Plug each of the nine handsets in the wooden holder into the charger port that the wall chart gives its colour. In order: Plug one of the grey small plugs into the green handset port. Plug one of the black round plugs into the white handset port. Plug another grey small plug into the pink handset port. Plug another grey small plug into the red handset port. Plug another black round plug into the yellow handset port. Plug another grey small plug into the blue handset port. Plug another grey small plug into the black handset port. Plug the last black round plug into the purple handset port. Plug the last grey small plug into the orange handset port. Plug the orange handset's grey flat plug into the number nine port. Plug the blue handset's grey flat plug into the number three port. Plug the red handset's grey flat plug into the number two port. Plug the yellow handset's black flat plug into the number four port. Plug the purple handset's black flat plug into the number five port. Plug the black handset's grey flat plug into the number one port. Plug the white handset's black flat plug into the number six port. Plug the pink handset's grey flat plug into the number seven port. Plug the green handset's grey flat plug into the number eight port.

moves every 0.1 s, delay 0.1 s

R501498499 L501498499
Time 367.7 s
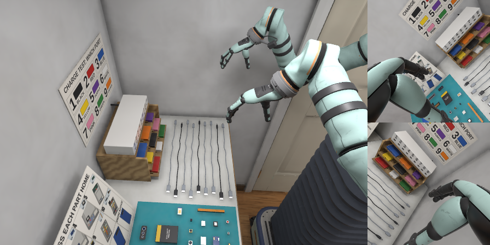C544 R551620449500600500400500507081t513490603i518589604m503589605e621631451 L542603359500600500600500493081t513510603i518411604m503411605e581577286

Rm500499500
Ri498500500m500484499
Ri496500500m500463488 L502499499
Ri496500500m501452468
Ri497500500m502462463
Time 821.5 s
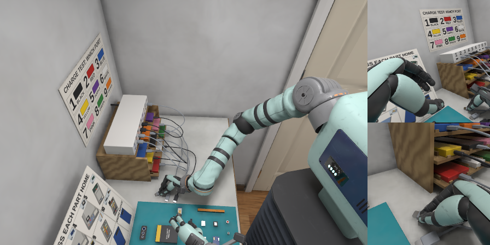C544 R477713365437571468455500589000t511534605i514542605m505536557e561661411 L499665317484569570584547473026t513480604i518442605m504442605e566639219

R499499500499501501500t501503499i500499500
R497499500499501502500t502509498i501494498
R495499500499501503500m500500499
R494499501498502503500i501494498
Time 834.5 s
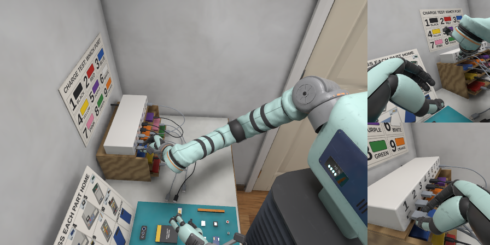C544 R462669387421561512512496599004t514527604i513551606m506537555e552660401 L499665317484569570584547473026t513480604i518442605m504442605e566639219

Rt500507498
R500499500
Rt501508498i502491497
R499499500t501510498i501490497m500500499
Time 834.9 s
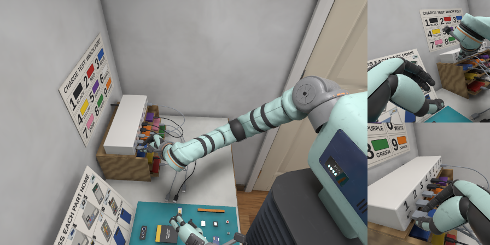C544 R461669387422561510510497599004t513528604i513551606m506537555e552660401 L499665317484569570584547473026t513480604i518442605m504442605e566639219

R498499500t502511497i502489496
Rt502513496i502488496m500500498
R501499500t502514496i502487496
Rt502514495
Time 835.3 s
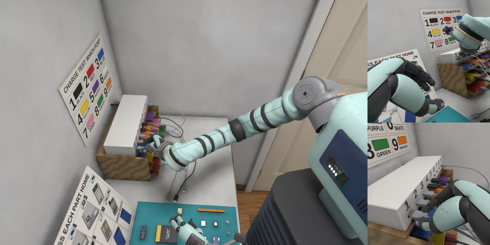C544 R461669387422561510510497599004t513528605i513550606m506537553e552660401 L500665317484569570584547473026t513480604i518442605m504442605e566639219

hold
hold
hold
hold
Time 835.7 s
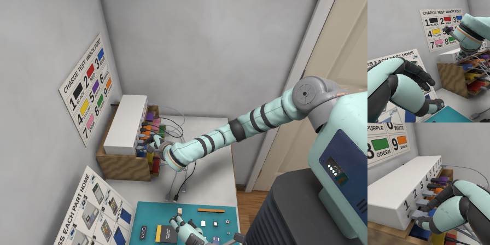C544 R461669387422561510510497599003t514528604i513551606m506537553e552660401 L499665317484569570584547473026t513480604i518442605m504442605e566639219

R501499500
R502499500
R503499500
Rt501508498i502489497
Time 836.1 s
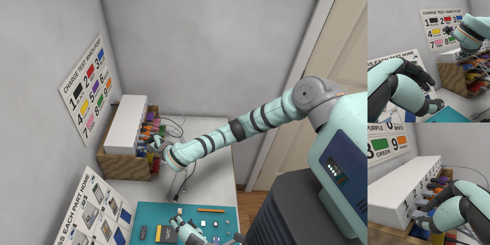C544 R462669387422561510510497599003t514529604i513551606m506537553e552660401 L499665317484569570584547473026t513480604i518442605m504442605e566639219

R502498499t500505499i501493498
R502498499m500500501
Rm500500502
Rt500507498
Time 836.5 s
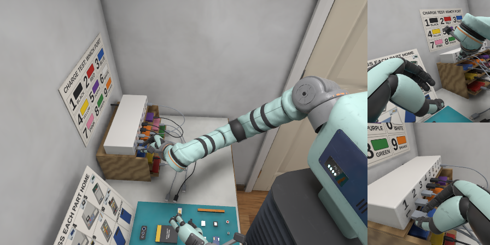C544 R462669387422561510510497599004t514527605i513550606m506537554e552660401 L499665317484569570584547473026t513480604i518442605m504442605e566639219

R501498500500499500500
R501498500501498499500
R501498500502498499500
R501498500502498500500
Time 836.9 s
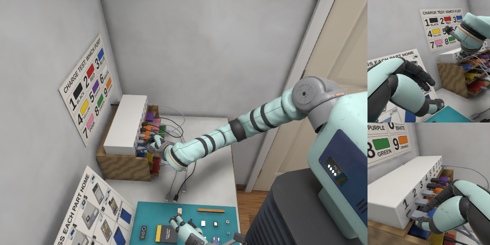C544 R462669387422562509508495600004t514527605i513551606m506537555e553660402 L499665317484569570584547473026t513480604i518442605m504442605e566639219

R501498500502498500500
hold
R500498500501499500500
hold
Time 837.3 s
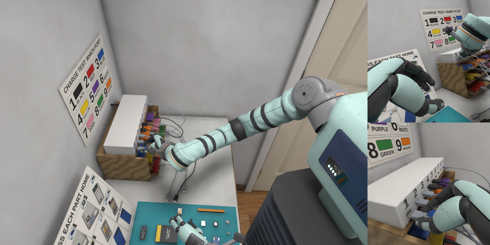C544 R462669387422562509506493600004t514527605i513551606m506537555e553660402 L499665317484569570584547473026t513480604i518442605m504442605e566639219

hold
hold
hold
R500499500
R499499501
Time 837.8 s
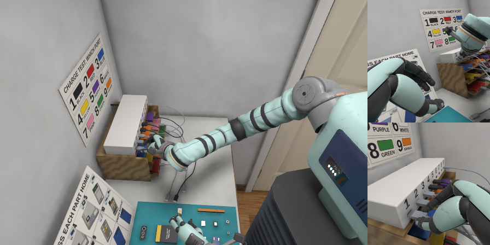C544 R462669387422562509506493600004t513527605i513551606m506537555e553660402 L499665317484569570584547473026t513480604i518442605m504442605e566639219

hold
R499498500
R499498500
R499498500i501492497
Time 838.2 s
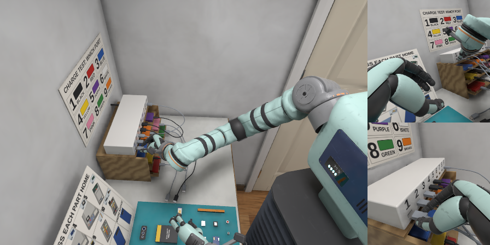C544 R461669387422562509506493600004t513528605i513551606m506537555e552660402 L499665317484569570584547473026t513480604i518442605m504442605e566639219

R498499500t502508498i502491497
Rt502510497i502490496m500500499
Rt503511497i502489497
Rt503512496i502488496
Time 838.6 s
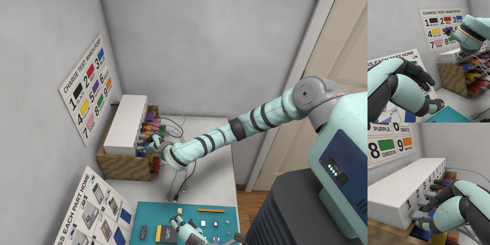C544 R461669387422562509506493600004t513528604i513550605m506537554e552659402 L500665317484569570584547473026t513480604i518442605m504442605e566639219

Rt503513496i502487496m500500499
Ri502486495
Rt503520492i503479491
Rt504528487i505471485
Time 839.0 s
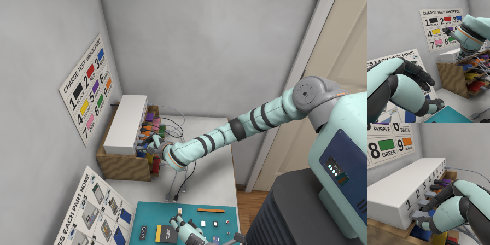C544 R461669387422562509506493600003t513528604i513550606m506537553e552659402 L499665317484569570584547473026t513480604i518442605m504442605e566639219

Ri505471485
Ri504470484
Rt504528487
Ri506471485
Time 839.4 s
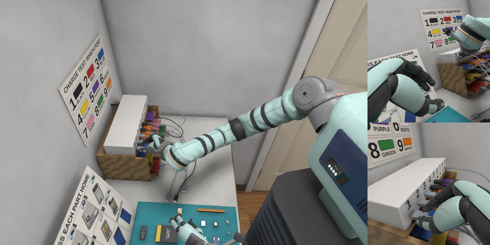C544 R461669387422562509506493600002t513529604i513550606m506537553e552659402 L499665317484569570584547473026t513480604i518442605m504442605e566639219

hold
hold
R499499500t505530485i506470483
R497499500499501500500
R497499500i507470483
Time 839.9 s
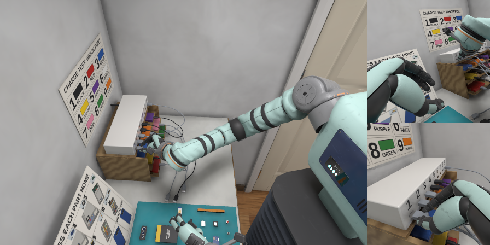C544 R460669387422562509506494600002t513529604i513550606m506537553e552659401 L500665317484569570584547473026t513480604i518442605m504442605e566639219

R497499500
R497500500499501500500
R496500500
R496499500
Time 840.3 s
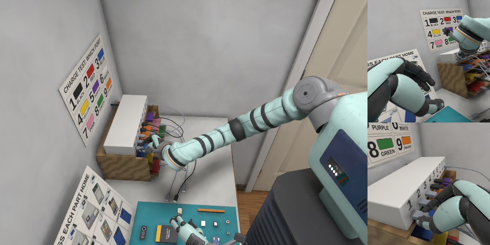C544 R460669387422562509507495600002t513529604i513550606m506537553e551659401 L500665317484569570584547473026t513480604i518442605m504442605e566639219

R496499500
hold
R496500500
R496499500
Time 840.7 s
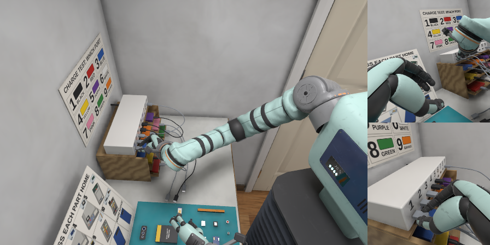C544 R459669387422562509508495600002t513529604i513550606m506537553e551659400 L500665317484569570584547473026t513480604i518442605m504442605e566639219

R497499500
R497499500
hold
R496500500
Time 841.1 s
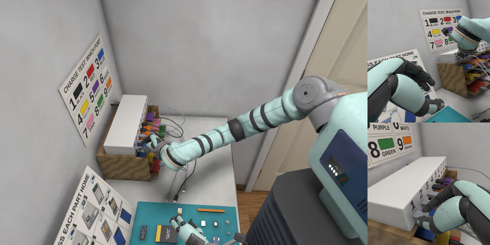C544 R459669387422562509508495600002t513529604i513550606m506537553e550659400 L500665317484569570584547473026t513480604i518442605m504442605e566639219

hold
R496500500
R495499500
hold
hold
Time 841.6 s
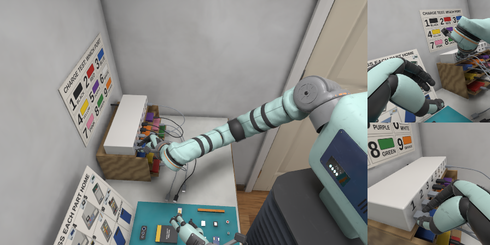C544 R458669387422562509508495600002t512529604i513550606m506537553e550659400 L500665317484569570584547473026t513480604i518442605m504442605e566639219

R495500500
Rt508530485
hold
hold
R497500500t506525489i505475488
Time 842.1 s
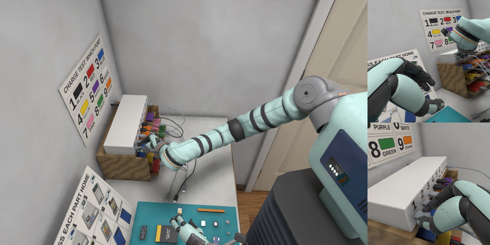C544 R458669387422562509508495600002t513529604i513550606m506537553e550658400 L500665317484569570584547473026t513480604i518442605m504442605e566639219

R499500500500499501500t506521492i504479491
R500499500t505518493i503481492
R501499500500499500500t505515495i503484494
R502499500t504514495
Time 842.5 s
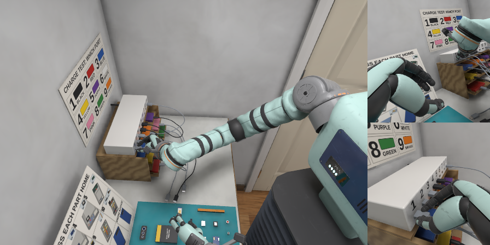C544 R458669387422562508506495600000t515531604i520543604m506537553e551659401 L499665317484569570584547473026t513480604i518442605m504442605e566639219

R503500500t499510496i495494497
Rt499506498i498499499
R503500501i499499500
R503500501t500501502i499503503m499499509
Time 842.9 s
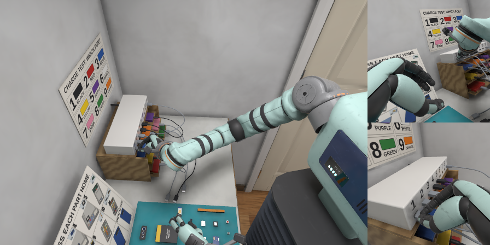C544 R459669387422562508506495600000t513533603i515541603m506537553e551659401 L499665317484569570584547473026t513480604i518442605m504442605e566639219

Ri499503503
Rt500502501i500501502
R500501501t500503499
Rt501508497i501495498
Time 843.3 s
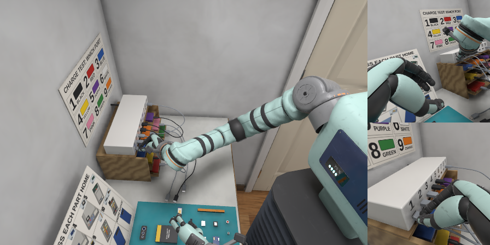C544 R460668387422562508506495600000t513532605i515542605m505536562e552659401 L500665317484569570584547473026t513480604i518442605m504442605e566639219

Rt501513496i501491497m500500497
R500499501t501513496
R501496500
R502495500t501508497i501496498m501500500
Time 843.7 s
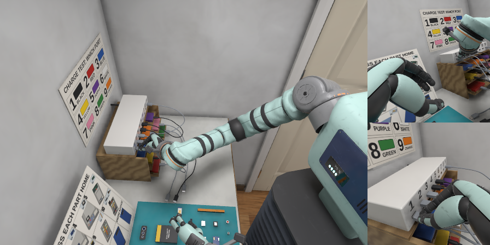C544 R460668387422562508506495600000t512534605i514542605m505536559e551659401 L499665317484569570584547473026t513480604i518442605m504442605e566639219

R503495500t501503499i500500499m500500502
R503495499t501494500i499511501m500500503
R503496499t501490500i498512500
hold
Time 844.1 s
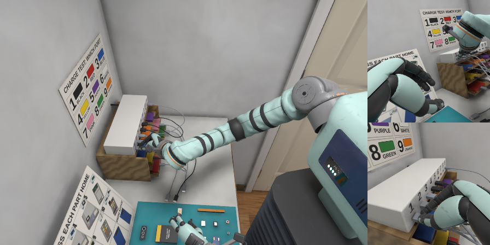C544 R460667387422562508506495600000t513531605i513549605m505536562e551659401 L499665317484569570584547473026t513480604i518442605m504442605e566639219

hold
hold
hold
hold
R501498500500499499500
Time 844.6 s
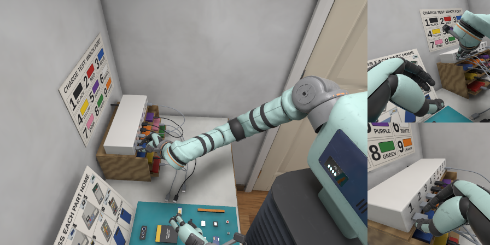C544 R460667387422562508506495600008t513525604i513554605m505536562e551659401 L499665317484569570584547473026t513480604i518442605m504442605e566639219

R501498500499499497500
R501498501499499495500
R501499502499499495500
R500501501499499494500
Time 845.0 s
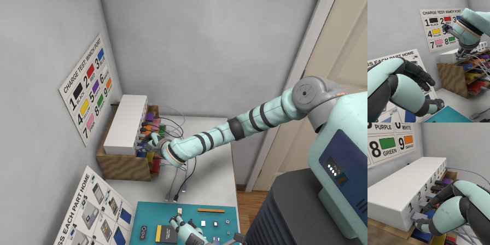C544 R460667387426567506504496600008t513525604i513554605m505536562e551658402 L499665317484569570584547473026t513480604i518442605m504442605e566639219

R501502501499499494500
R501503500
R501503500
R501502500
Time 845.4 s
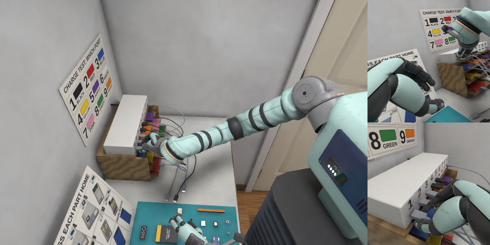C544 R460669387429571505503497600008t513525604i513554605m505536562e550658402 L499665317484569570584547473026t513480604i518442605m504442605e566639219

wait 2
Rt500501500
Rt500505500i501496500
hold
Rt500505500
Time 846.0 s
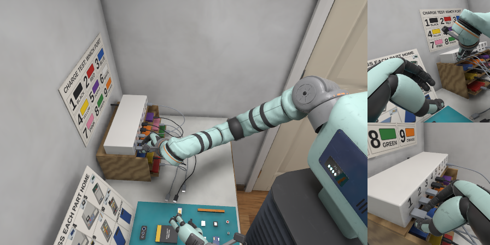C544 R460669387429571505503497600006t513527605i513553605m505536562e550658401 L499665317484569570584547473026t513480604i518442605m504442605e566639219

Rt500501500i500499500
Rt501511496i501489496m500500499
Rt502520491i503480491m500500497
Rt503526488i505475488
Rm500500497
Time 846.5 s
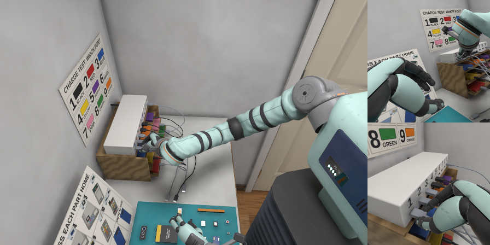C544 R460670387429571505503497600002t513529604i513551605m505536560e550658401 L499665317484569570584547473026t513480604i518442605m504442605e566639219

Rm500500497
hold
Rm500500497
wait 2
Rt503527487i505474487m500500498
R499498499500501498500t503528486i506473486m500500498
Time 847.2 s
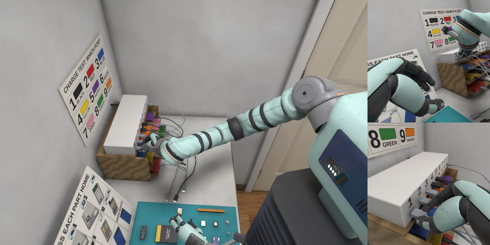C544 R460669387429571505503497600002t513529604i513551605m505537555e550658401 L499665317484569570584547473026t513480604i518442605m504442605e566639219

R496497499500503496500t503529485i506472485m500500498
R495497499500504496500m500501498
R495497499500503496500
R496498499499503496500
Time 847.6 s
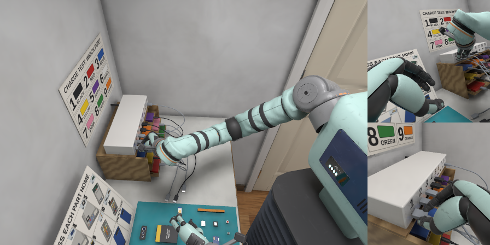C544 R459669387434575508508497600001t511530603i513551605m505537553e546656399 L500665317484569570584547473026t513480604i518442605m504442605e566639219

R496498499499503497500
hold
R497499499t508527486
R497499499
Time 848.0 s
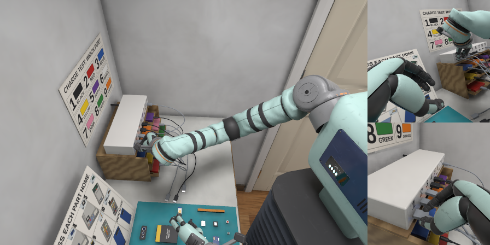C544 R459669387436577509511497599001t509531603i513551605m505538553e545655398 L500665317484569570584547473026t513480604i518442605m504442605e566639219

R496499499
hold
hold
R496500499
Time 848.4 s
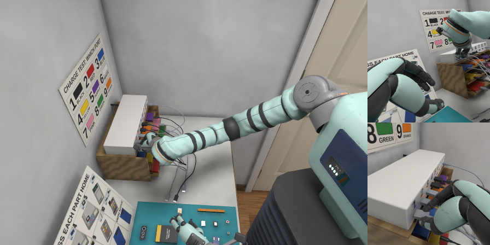C544 R458669387436577509511497599001t509531603i513552605m505538553e544655398 L500665317484569570584547473026t513480604i518442605m504442605e566639219

R495499499t510527487
hold
hold
hold
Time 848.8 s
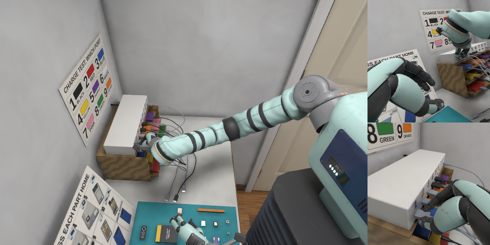C544 R458669387436577509511497599001t510531603i513551605m505538553e544654397 L500665317484569570584547473026t513480604i518442605m504442605e566639219

R496499500
hold
R496499500
hold
R496499500
hold
Rt510528486
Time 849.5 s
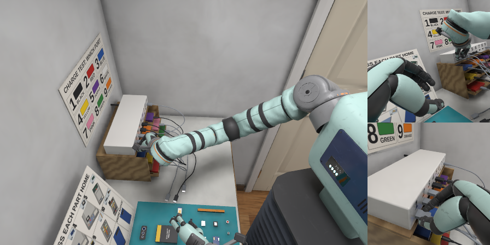C544 R458669387436577509511497599001t510531603i513551605m505538553e544654397 L500665317484569570584547473026t513480604i518442605m504442605e566639219

R497499500t510525488i505474488
R498499500500499500500t509521491i504478491
R500500500500498500500t508518493i503481493
R501500501t508516494i503483494
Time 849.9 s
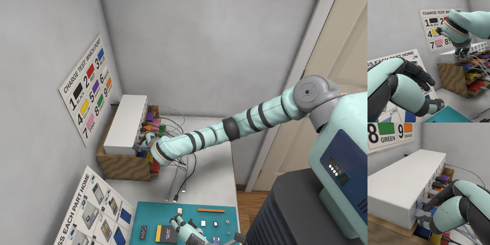C544 R458669387436577508509497600002t513530604i513552605m505538553e544655398 L500665317484569570584547473026t513480604i518442605m504442605e566639219

R502499501500498500500t507514495i503485494
R502499500t505513495i502486495
R503499500i502487495
Rt503512496
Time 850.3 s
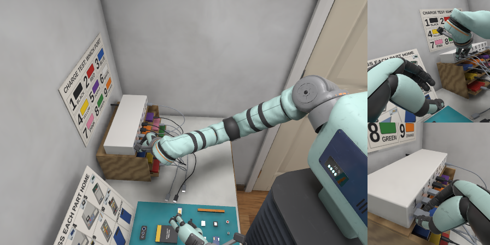C544 R458669387436577507508497600003t515529604i513551605m505538553e545655399 L499665317484569570584547473026t513480604i518442605m504442605e566639219

R503498500i502488496
R503498500i502489496
Rt502512496
hold
Rt501511496
Rt501508498i501492498
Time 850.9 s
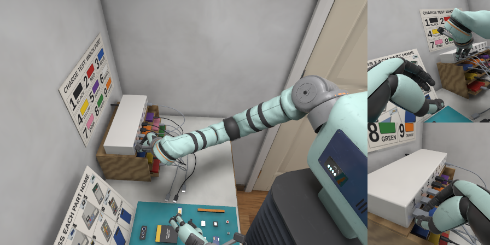C544 R459669387436577507508497600003t516528604i513551605m505538553e546656399 L499665317484569570584547473026t513480604i518442605m504442605e566639219

R501498499t500502499i500498499
R500497499t500499500i500501500
Rt500499500i500501500
Rt500499500
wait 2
R503495499
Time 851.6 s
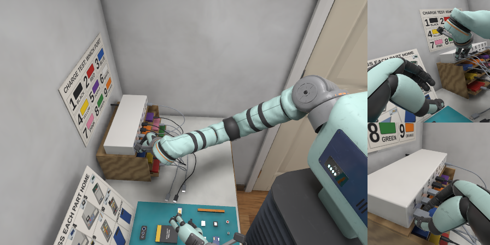C544 R458669387436577507508497600006t515527604i513553605m505538553e545655399 L499665317484569570584547473026t513480604i518442605m504442605e566639219

R505491499
R507486499i500499499
R511482499500499501500t500499500
R515486496500496502500t499498500m500499504
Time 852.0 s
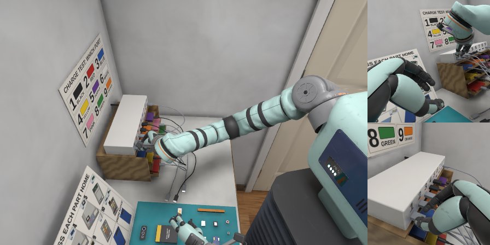C544 R461664386436576506507497600006t515527604i513552605m505538553e546655401 L499665317484569570584547473026t513480604i518442605m504442605e566639219

R517494492499491502500t498498500i499501500m500498506
R518499484498486503500t498498500i499502501m500499505
R519501475497484504500
R519502471497483504500m500500502
